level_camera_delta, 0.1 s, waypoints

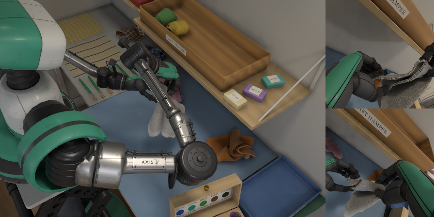R 9 732 743, 1 100 0, 82 -1 57, 1, tips 12 40 123, 21 56 125, 4 58 125, -13 52 122, -28 54 109. L -4 823 794, 67 22 -70, -72 1 -69, 26, tips 15 -26 124, 21 -67 125, 4 -67 125, -12 -68 122, -28 -70 109. Base. Camera 1092, 1 75 67, 100 -1 0

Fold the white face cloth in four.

R500500500500500500499t505514495i499492497m501496499r500500499l500500500 L505497497499494500496t500496499i500499500m500500500r500505500l500505500
